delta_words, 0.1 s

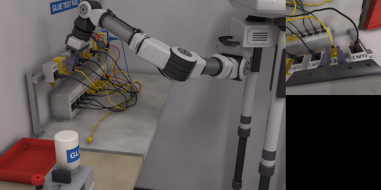R -265 347 1202, -38 92 8, -20 0 -98, 21. Base. Camera 573, 0 36 93, 100 1 0

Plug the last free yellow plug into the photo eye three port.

R right 15 up 16 near 10 ccw 4 B500500500
